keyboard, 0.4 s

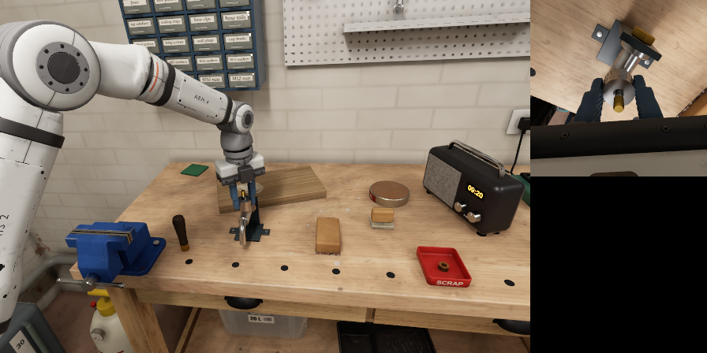R -82 435 670, 0 100 0, 90 0 44, 33. Camera 550, -3 48 88, 100 6 0

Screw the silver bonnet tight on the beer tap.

> a1 z12
